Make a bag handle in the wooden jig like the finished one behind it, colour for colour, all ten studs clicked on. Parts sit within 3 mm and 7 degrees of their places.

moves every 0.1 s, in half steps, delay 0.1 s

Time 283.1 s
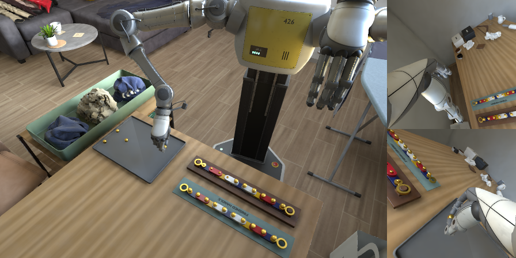C545 R468699419500600500477500403003t518538622i518565624m507548568r489546561e427599505 L561571353500600500537500593104t509510633i525388635m506387635r489387631e656548371

R604498452t500505498i501494497e517558413
R604498452t500505499i501495498e526560410
R605498450t500506498e534562406
R603498450t500506498i501494497e541558405
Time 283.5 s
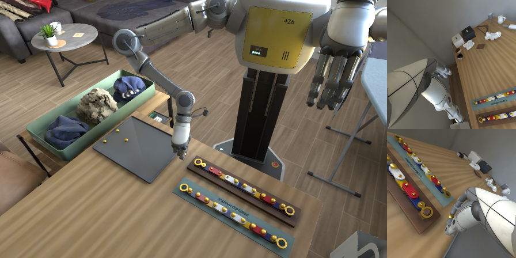C545 R489699409500600500477500403003t518538622i519565623m507549568r489546561e430612487 L561571353500600500537500593104t509510633i525388635m506387635r489387631e656548371

R603498450t500507497i501493497e548554403
R603498450t500507498e555552404
R597498453t500506498i501494498e560546411
R590500458t500507498i501493497e562540421
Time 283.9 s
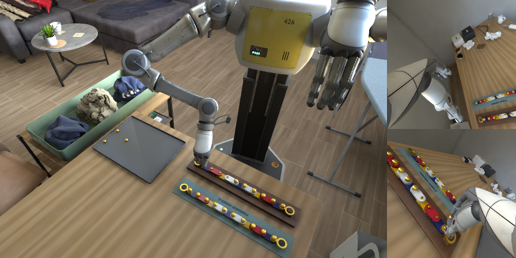C545 R511699398500600500477500403003t518538622i519565623m507549568r489546561e440624467 L561571353500600500537500593104t509510633i525388635m506387635r489387631e656548371

R580500462t500507498e559532432
R567502469t500504499i501495498e553526445
R551506477t500503499i501497499m500500502r500499501e542522460
R536510484t500503499m500499503r500499503e531516472
